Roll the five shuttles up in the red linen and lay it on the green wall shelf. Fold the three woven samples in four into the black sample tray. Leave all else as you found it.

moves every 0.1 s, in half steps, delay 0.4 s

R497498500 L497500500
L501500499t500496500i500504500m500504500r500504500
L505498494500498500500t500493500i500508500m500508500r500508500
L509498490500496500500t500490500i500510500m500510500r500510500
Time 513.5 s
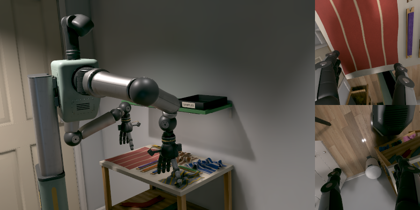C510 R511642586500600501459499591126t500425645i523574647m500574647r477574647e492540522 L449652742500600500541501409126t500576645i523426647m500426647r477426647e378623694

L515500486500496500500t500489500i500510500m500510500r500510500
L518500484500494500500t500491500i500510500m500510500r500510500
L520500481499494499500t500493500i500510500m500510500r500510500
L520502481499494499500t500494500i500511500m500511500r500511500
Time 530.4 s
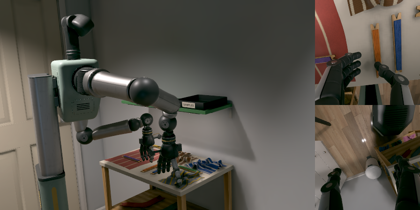C510 R511642586500600501459499591126t500425645i523574647m500574647r477574647e492540522 L484665708500600500556500417032t500526645i523476647m500476646r477476646e396622699

L501504496499494499500
hold
hold
L497502503
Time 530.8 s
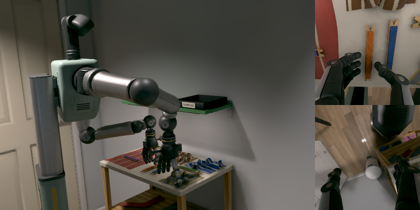C510 R511642586500600501459499591126t500425645i523574647m500574647r477574647e492540522 L487668704500600501568501426032t500526645i523476647m500476646r477476646e398622699

L497506503
L497510500
L497514500
L497516500
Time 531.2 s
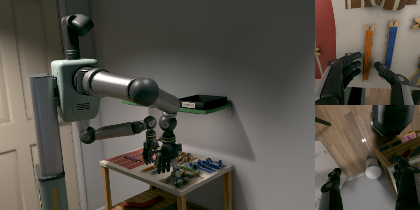C510 R511642586500600501459499591126t500425645i523574647m500574647r477574647e492540522 L488668704500600500569500428032t500526645i523476647m500476646r477476646e398622699

L497514500
L497512500
L499510501
L499506501
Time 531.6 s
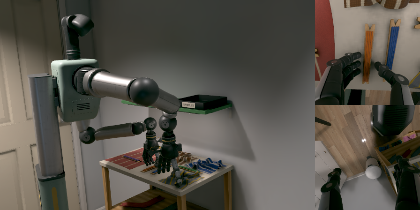C510 R511642586500600501459499591126t500425645i523574647m500574647r477574647e492540522 L488671704500600500569500427032t500526645i523476647m500476646r477476646e398622698

L499504501
hold
hold
Lt500497500i500503500m500503500r500503500
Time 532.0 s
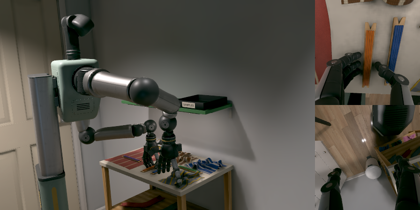C510 R511642586500600501459499591126t500425645i523574647m500574647r477574647e492540522 L488674704500600500569500427032t500526645i523476647m500476646r477476646e398622698

Lt500495500i500505500m500504500r500505500
Lm500504500
Lt500495500i500505500m500504500r500505500
Lt500495500i500505500m500504500r500504500
Lt500495500i500505500m500504500r500504500
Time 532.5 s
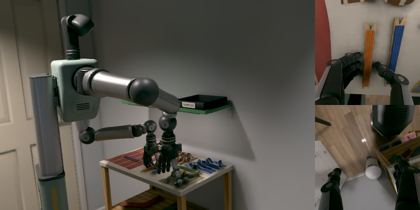C510 R511642586500600501459499591126t500425645i523574647m500574647r477574647e492540522 L488674704500600500569500427028t500524645i523478646m500478646r477478646e398622698

Lt500498500i500505500m500504500r500505500
Lt500501500i500499500m500505500r500499500
Lt500497499i500501500m500501500r500501500
Lt500493498i500502499m500501499r500502499
